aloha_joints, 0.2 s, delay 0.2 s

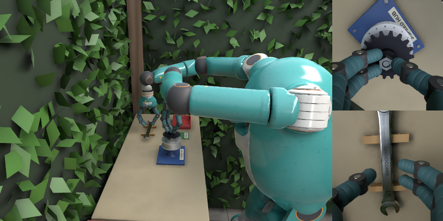R joints 68 67 -59 81 -96 83 -152, 527 -364 56, 0 1 -100, 100 -1 0, 28, tips 0 -23 145, 12 22 147, -12 22 147. L joints 103 12 -75 80 -91 88 -134, 397 -139 134, 2 1 -100, -74 68 -1, 11, tips 0 13 145, 12 -15 147, -12 -15 147. Torso joints 469. Base. Camera 355 895 652, 6 -92 -39, -100 -6 -1
[1.802, 0.208, -1.313, 1.391, -1.595, 1.540, -2.336, 0.08, 0.000, 0.013, 0.145, 0.012, -0.015, 0.147, -0.012, -0.015, 0.147, 1.194, 1.165, -1.029, 1.405, -1.669, 1.444, -2.648, 0.22, 0.000, -0.023, 0.145, 0.012, 0.022, 0.147, -0.012, 0.022, 0.147, 0.469, 0.000, 0.000, 0.000]

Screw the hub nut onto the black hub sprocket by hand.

[1.802, 0.213, -1.318, 1.390, -1.588, 1.538, -2.715, 0.09, 0.000, 0.018, 0.145, 0.012, -0.017, 0.146, -0.012, -0.017, 0.146, 1.194, 1.165, -1.029, 1.406, -1.669, 1.444, -2.647, 0.22, 0.000, -0.024, 0.145, 0.012, 0.021, 0.147, -0.012, 0.022, 0.147, 0.469, 0.000, 0.000, 0.000]
